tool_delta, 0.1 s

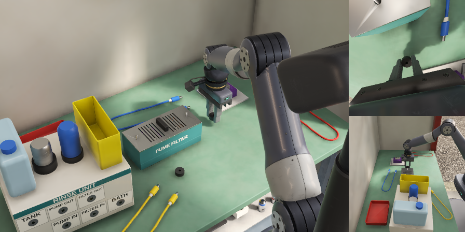R 122 1004 1167, 0 100 0, -55 0 83, 26. Base. Camera 1037, 0 65 76, 100 0 0

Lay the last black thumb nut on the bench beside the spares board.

R500500510500500519474
